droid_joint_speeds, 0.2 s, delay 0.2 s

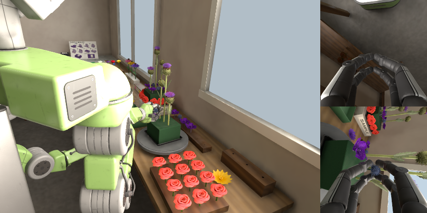R joints -23 -10 42 95 -13 -69 46, 648 -81 1073, 96 -9 -28, 27 -3 96, 6, tips 19 -10 146, 18 12 147, -18 9 146, -18 -6 147. L joints -15 -22 56 52 36 -91 -53, 466 56 703, 13 -19 -97, 6 98 -19, 0, tips 18 7 146, 18 -6 146, -18 -7 146, -18 6 146. Torso joints 693. Base. Camera -257 -477 1530, 85 35 -40, 40 -92 4

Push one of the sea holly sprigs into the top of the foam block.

[0.01, -0.03, -0.08, -0.03, -0.09, 0.15, 0.04, 1.00, 0.000, 0.000, 0.000, 0.000, 0.000, 0.000, 0.000, 0.000, 0.000, 0.000, 0.000, 0.000, 0.00, -0.01, 0.00, 0.00, 0.00, 0.00, 0.00, 1.00, 0.000, 0.000, 0.000, 0.000, 0.000, 0.000, 0.000, 0.000, 0.000, 0.000, 0.000, 0.000, 0.000, 0.000, 0.000, 0.00]
